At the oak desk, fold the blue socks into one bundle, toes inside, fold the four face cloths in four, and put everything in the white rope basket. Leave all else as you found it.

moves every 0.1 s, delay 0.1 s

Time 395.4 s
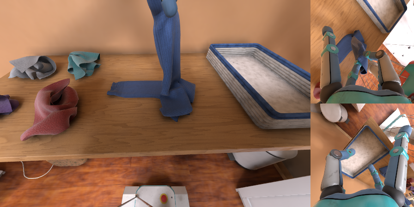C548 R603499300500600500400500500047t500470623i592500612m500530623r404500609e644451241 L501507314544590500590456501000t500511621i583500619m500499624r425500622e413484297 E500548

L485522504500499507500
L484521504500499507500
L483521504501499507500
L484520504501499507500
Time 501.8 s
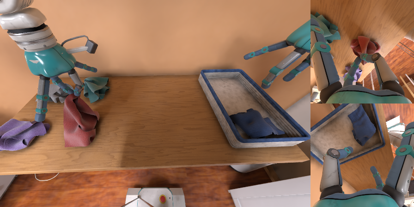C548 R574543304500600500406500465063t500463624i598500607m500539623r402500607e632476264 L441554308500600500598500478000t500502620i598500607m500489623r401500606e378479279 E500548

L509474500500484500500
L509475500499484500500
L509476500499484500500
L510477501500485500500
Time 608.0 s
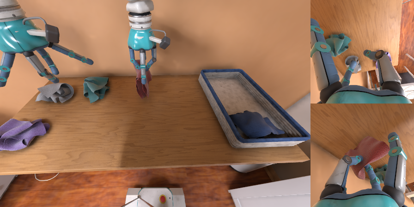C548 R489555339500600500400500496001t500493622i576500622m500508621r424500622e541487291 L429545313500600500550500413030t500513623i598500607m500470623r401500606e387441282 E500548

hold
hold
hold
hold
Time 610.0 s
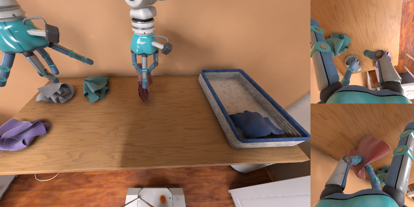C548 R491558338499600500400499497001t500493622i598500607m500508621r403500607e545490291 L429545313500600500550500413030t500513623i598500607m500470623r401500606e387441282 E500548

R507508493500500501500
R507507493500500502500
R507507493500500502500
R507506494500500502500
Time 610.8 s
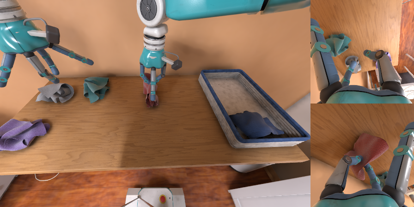C548 R497567332493600500400493497001t500493622i598500607m500508621r403500607e559496292 L429545313500600500550500413030t500513623i598500607m500470623r401500606e387441282 E500548

R507507492500500502500
R508507493500500502500
R508506493
R508506493500500501500
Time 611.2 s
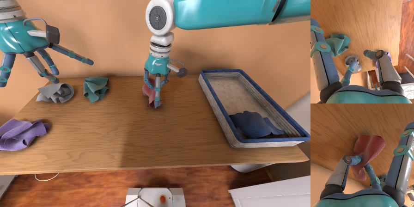C548 R499570330490600500401490497001t500493622i598500607m500508621r403500607e564499291 L429545313500600500550500413030t500513623i598500607m500470623r401500606e387441283 E500548

R508505493500500502500
R509505493500500502500
R509505494500500502500i501500499
R509505494500500502500
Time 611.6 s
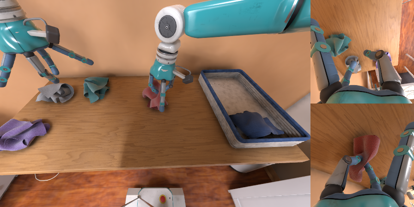C548 R503573327488599500401488497001t500493622i598500607m500508621r403500607e569501290 L429545313500600500550500413030t500513623i598500607m500470623r401500606e387441282 E500548

R509505494500500502500
R510504495
R509504495500500501500
R510504495500500502500
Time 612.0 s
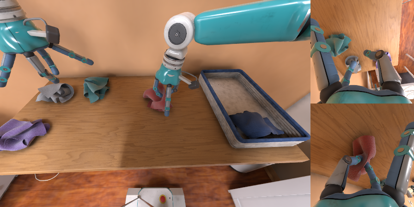C548 R507575325485599500401485497001t500493622i598500606m500508621r403500607e575503289 L429545313500600500550500413030t500513623i598500607m500470623r401500606e387441282 E500548

R510503495
R511503495500500501500
R511503495500500501500
R511503495500500502500e513500498
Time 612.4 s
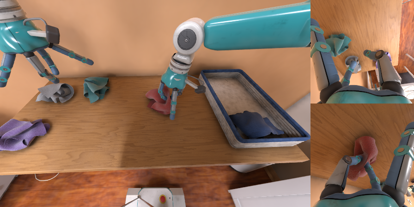C548 R511578323483599500401483497001t500493622i598500606m500508621r403500607e580505287 L429545313500600500550500413030t500513623i598500607m500470623r401500606e387441282 E500548

R511503495
R512502496500500501500
R512502496500500501500
R511502496500500502500
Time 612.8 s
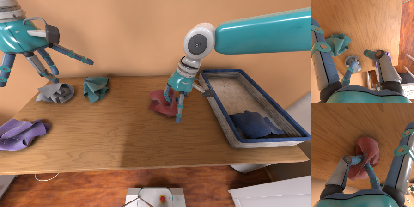C548 R516579321481598500402481497001t500493622i598500606m500508621r403500607e586505286 L429545313500600500550500413030t500513623i598500607m500470623r401500606e387441282 E500548

R509501497
R507500498
R505500498
hold
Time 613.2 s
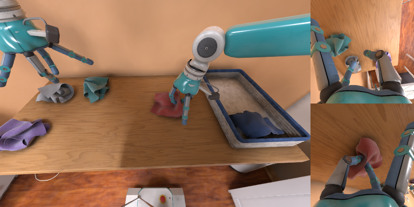C548 R521580320479598500402479497001t500493622i598500606m500508622r403500607e591506284 L429545314500600500550500413030t500513623i598500607m500470623r401500606e387441282 E500548

hold
hold
hold
R500493499500502501500 L500498499500501498500
R499488499500504501500 L499498499500502496500
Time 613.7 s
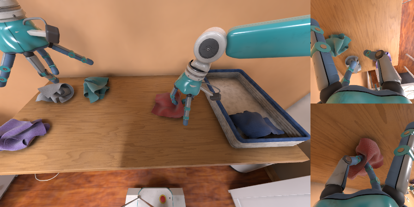C548 R521581320480598500402480497001t500493622i598500606m500508622r403500607e591506284 L429545313500600500550500413030t500513623i598500607m500470623r401500606e387441282 E500548

R498482499499506500500 L499497499501503493500
R497478498498507500500 L500497499501505490500
R496475498498508500500 L501497499501506489500
R496473498498510500500 L501497500501506488500
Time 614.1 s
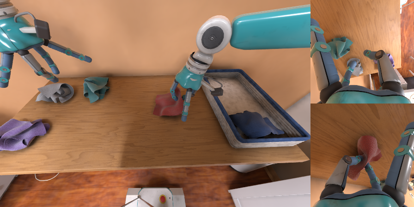C548 R520574320479598500402479506001t500493622i598500606m500508622r403500607e592503285 L429544313510599501545496411030t500513623i598500607m500470623r401500606e382443279 E500548

R497472498498511500500 L501497499501506487500
R496474498498511500500 L501498499501506487500
R495475498497511500500 L501498499502506487500
R496476497497512500500 L502499500503505487500
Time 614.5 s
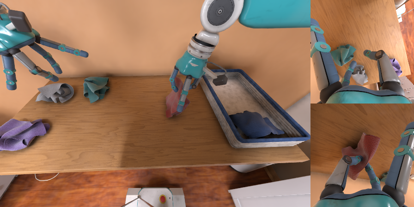C548 R519563320479598501405479522001t500493622i598500606m500508622r403500607e594499287 L430544313529596500536490407030t500513623i598500607m500470623r401500606e374448274 E500548

R496478497497513500500 L503499499503505488500
R496479497497514500500 L503499499503504489500
R495479497497514500500 L504499499503504489500
R495480497497514500500 L504499499503504489500
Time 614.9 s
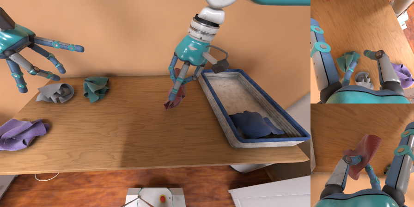C548 R517553319479598500411481541001t500493622i598500606m500508622r403500607e593496288 L431544313545589501527488404030t500513623i598500607m500470623r401500606e368454269 E500548

R494481497497514500500 L505499499503504489500
R494481496497514500500 L506499499503504488500e494515494
R495481496497514499500 L506499499503504488500
R495482497497515499500 L507499499504504489500
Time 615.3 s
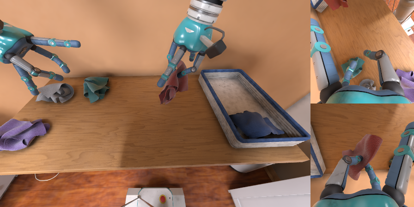C548 R514544317480598500423484562001t500493622i598500606m500508622r403500607e591493290 L434544313562578502518488402030t500513623i598500607m500470623r401500606e364462265 E500548

R494483496497514500500e496498502 L507499498504503489500e493524491
R494482496497514500500e496492504 L508499498503504488500e494528490
R494482496497514500500e496490505 L508500498503504488500e495531490
R494483496497514500500 L508500499503504489500e497539488
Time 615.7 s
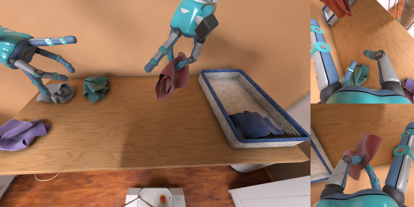C548 R512538316480598500437487576001t500493622i598500606m500508622r403500607e590491291 L437544313573568502511490401030t500513623i598500607m500470623r401500606e362470262 E500548

R494484496497514500500 L508499499503503489500e498544484
R495483496497514500500 L507499499503502489500e501546482
R495483496497514499500 L508499499503501490500e505548482
R494483496498514499500 L509499499502501490500e508545483
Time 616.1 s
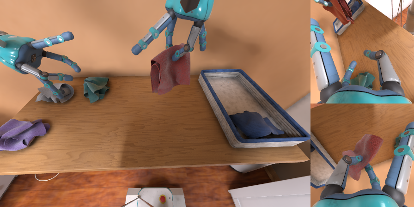C548 R510531315481598500454491589001t500493622i598500606m500508622r403500607e588488293 L441544313583555500504493400030t500513623i598500607m500470623r401500606e362488255 E500548

R494484496498514500500 L509500499502501490500e512543485
R494484496497515500500 L510500499503501490500e516543485
R494484496497515500500 L511500499503501490500e521543485
R494485496498514500500 L511500499502501490500e525543486
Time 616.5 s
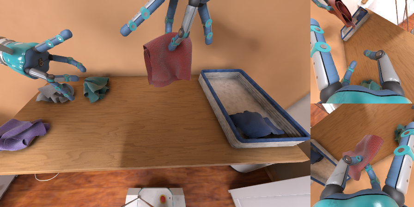C548 R507525314482598500475495597001t500493622i598500606m500508622r403500607e585485294 L445544313591542500502496400030t500513623i598500607m500470623r401500606e367507249 E500548

R494486496498512500500 L510500499502500491500e527539488
R495488497498511500500 L509501499502500493500e527534489
R496490498498509500500 L507500499502501494500e525526492
R498493498498506499500 L505500498501500496500e520519495
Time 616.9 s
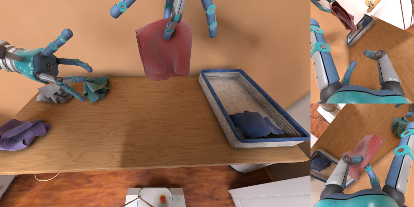C548 R504519313482598501496499600001t500493622i598500606m500508622r403500607e582483296 L450545312596529500500499400030t500513623i598500607m500470623r401500606e381527243 E500548

R499496498 L503499499500500498500e511510497
R499498499500501500500
hold
hold
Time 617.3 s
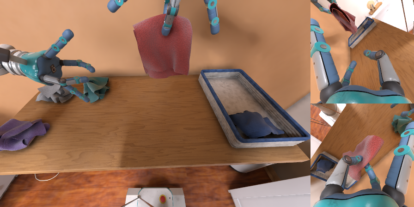C548 R504517313483598500500500600001t500493622i598500606m500508622r403500607e581482296 L451545312597526500500500400030t500513623i598500607m500470623r401500606e383529242 E500548

hold
hold
hold
hold
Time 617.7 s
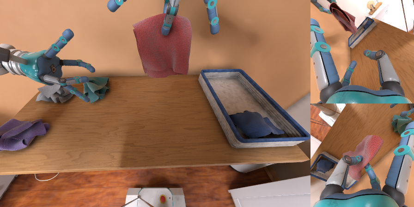C548 R504517313483598500500500600001t500493622i598500606m500508622r403500607e581482296 L451545312597526500500500400030t500513623i598500607m500470623r401500606e383529242 E500548

L500499499
hold
hold
hold
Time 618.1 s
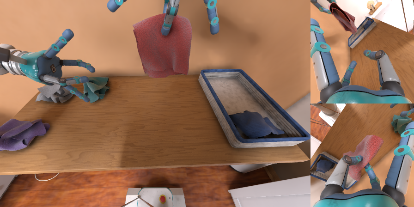C548 R504517313483598500500500600001t500493622i598500606m500508622r403500607e581482296 L451545312597526500500500400030t500513623i598500607m500470623r401500606e383529242 E500548

hold
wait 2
R502500500501498500500
R503501502501496500500
R504503503501493500500
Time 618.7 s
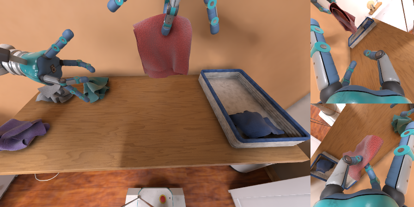C548 R504518313483598500499500600001t500493622i598500606m500508622r403500607e581482296 L451545312597526500500500400030t500513623i598500607m500470623r401500606e383529242 E500548

R505504505501492499500
R506506506502490499500
R506506507502489499500
R507506507502488499500
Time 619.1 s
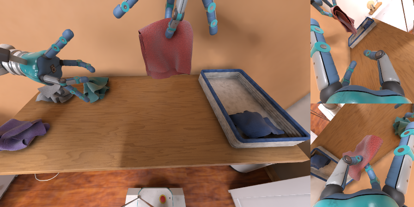C548 R506520315483599500487498599001t500493622i598500606m500508622r403500607e583483295 L451545312597526500500500400030t500513623i598500607m500470623r401500606e383529242 E500548

R507506507502488499500
R507507507502488499500
R506507507502488499500
R507507507502489499500
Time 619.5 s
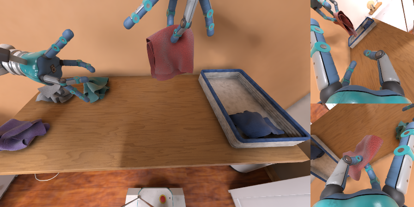C548 R509523319485599500469495595001t500493622i598500606m500508622r403500607e584483295 L451545312597526500500500400030t500513623i598500607m500470623r401500606e383529242 E500548

R507506507502489499500
R507506507502488499500
R507507507502488499500
R507507507502488499500
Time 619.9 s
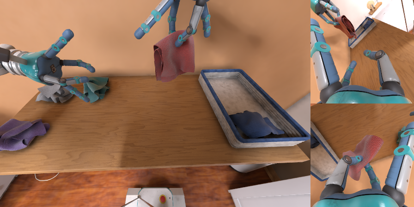C548 R512527322486599500452493588001t500493622i598500606m500508622r403500607e585484295 L451545312597526500500500400030t500513623i598500607m500470623r401500606e383529242 E500548

R507507507502488499500
R507507507502489499500
R507507507502489498500
R507507507502488498500
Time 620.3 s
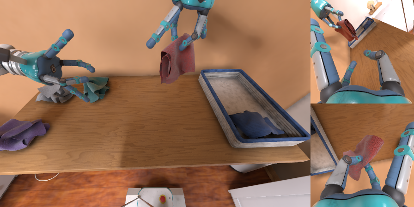C548 R515531326487599500437492577001t500493622i598500606m500508622r403500607e587484294 L451545312597526500500500400030t500513623i598500607m500470623r401500606e383529242 E500548

R507507507502488499500
R507507507502489499500
R508507507502489499500
R508508507502488499500
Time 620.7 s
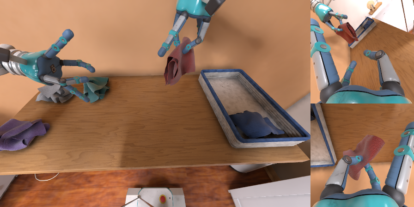C548 R518534329489599501424491565001t500493622i598500606m500508622r403500607e587485294 L451545312597526500500500400030t500513623i598500607m500470623r401500606e383529242 E500548

R508508507502488498500
R507507507502488498500
R507507507502488499500
R508508507502489499500
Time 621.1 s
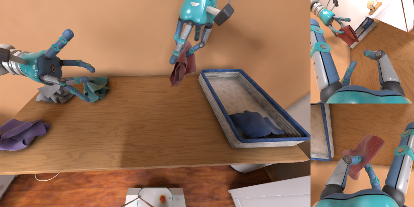C548 R522539333491600502413492548001t500493622i598500606m500508622r403500607e588486293 L451545312597526500500500400030t500513623i598500607m500470623r401500606e383529242 E500548

R509509507502489499500
R509509507502488499500
R509509507502488498500
R510509507502489499500
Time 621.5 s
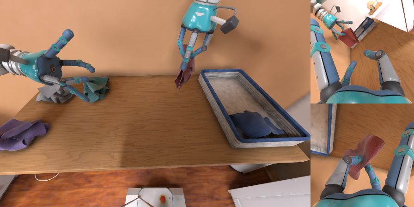C548 R526543337492600503405492531001t500493622i598500606m500508622r403500607e589487293 L451545312597526500500500400030t500513623i598500607m500470623r401500606e383529242 E500548

R511510507502490499500
R512511508502491499500
R511510508502492499500
R507505504
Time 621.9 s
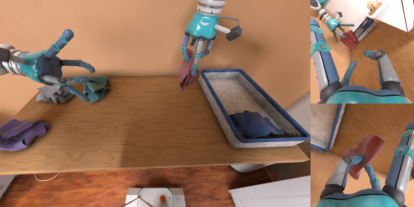C548 R530548340493600504402492518001t500493622i598500606m500508622r403500607e590488292 L451545312597526500500500400030t500513623i598500607m500470623r401500606e383529242 E500548

R502501501501499500500
R500499499
hold
hold
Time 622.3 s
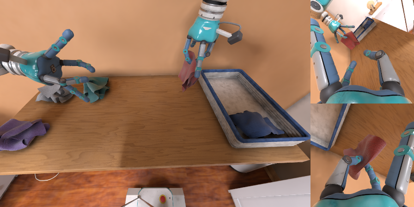C548 R532550341493600506401493514001t500493622i598500606m500508622r403500607e591488292 L451545312597526500500500400030t500513623i598500607m500470623r401500606e383529242 E500548

hold
R506504503500496500500
R512509507501492500500
R515512507502491500500
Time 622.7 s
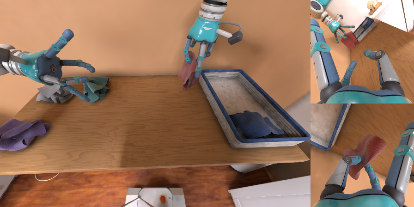C548 R533551342493600505401493512001t500493622i598500606m500508622r403500607e591489292 L451545312597526500500500400030t500513623i598500607m500470623r401500606e383529242 E500548

R514511506502492500500
R515510505502493500500
R516509504502495502500
R517508503501497504500
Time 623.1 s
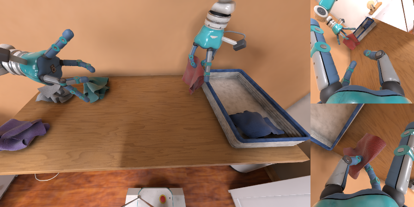C548 R540557345492599507400492498001t500493622i598500606m500508622r403500607e595491289 L451545312597526500500500400030t500513623i598500607m500470623r401500606e383529242 E500548

R518506502500499505500
R518507501500499506500
R519507502500499507500e515503491
R519508501500500509500
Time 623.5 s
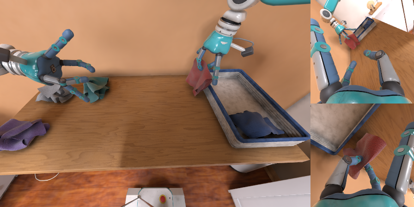C548 R547560346485599507401485496001t500493622i598500606m500508622r403500607e599493287 L451545312597526500500500400030t500513623i598500607m500470623r401500606e383529242 E500548

R519508501500500510500
R519508500500499510500
R518507500500499510500
R518508500500499510500
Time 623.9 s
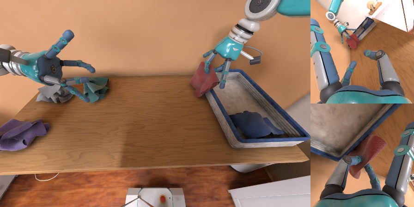C548 R555564347471595507404471495001t500493622i598500606m500508622r403500607e605496282 L451545312597526500500500400030t500513623i598500607m500470623r401500606e383529242 E500548

R518508500501499510500
R518508499500499509500
R519509499500500509500
R518508500500500509500
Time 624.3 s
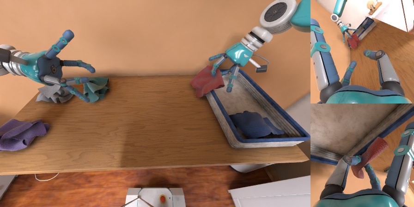C548 R562568347457590506410457494001t500493622i598500606m500508622r403500607e609501278 L451545312597526500500500400030t500513623i598500607m500470623r401500606e383529242 E500548

R519508500500499508500
R518507499500499505500
R519506499
R519505499
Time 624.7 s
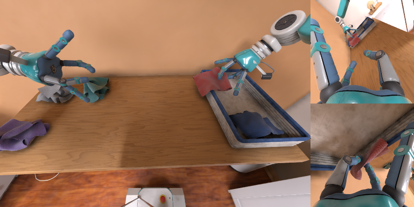C548 R570572347447585506415447493001t500493622i598500606m500508622r403500607e609504276 L451545312597526500500500400030t500513623i598500607m500470623r401500606e383529242 E500548

R519505499
R519504500
R519503500500500499500
R519503499500500497500
